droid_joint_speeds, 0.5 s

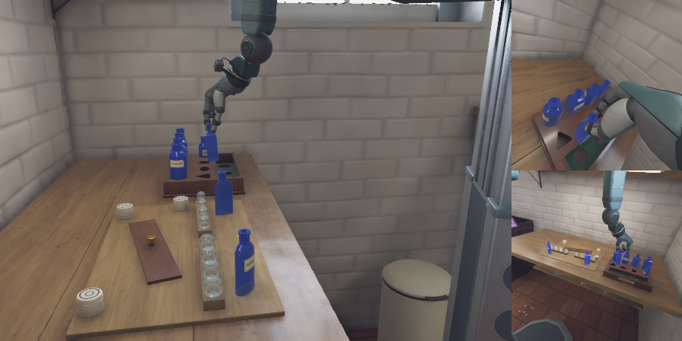R joints 21 70 105 -34 25, 567 -161 967, 17 21 -96, 76 -65 0, 7, tips 15 30 124, 16 60 125, 7 44 72. Torso joints 947. Camera 145 840 1159, 28 -92 -28, -96 -29 0

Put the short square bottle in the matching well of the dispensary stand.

[0.13, 0.22, -0.70, 0.53, -0.24, 0.95, 0.002, -0.002, -0.001, 0.000, 0.000, 0.000, 0.000, 0.000, 0.000, 0.000]
